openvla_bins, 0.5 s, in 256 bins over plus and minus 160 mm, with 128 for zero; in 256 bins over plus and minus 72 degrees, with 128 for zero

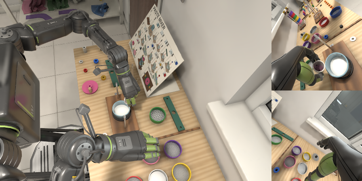R 0 173 592, 17 48 86, 95 -31 -1, 96, tips 15 -12 123, 21 106 124, 4 106 125, -13 107 122, -28 104 102. L -33 41 908, 7 50 86, -41 -77 48, 33, tips 16 -24 124, 23 -72 125, 6 -71 125, -10 -43 56, -22 -42 51. Base. Camera 916, 2 -53 -85

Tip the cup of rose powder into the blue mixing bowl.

128 128 128 128 128 128 255 128 128 128 128 128 128 128 128 128 128 128 128 128 128 128 124 132 129 141 156 113 47 127 128 129 128 128 128 128 128 128 128 128 128 128 128 128 128 128 128
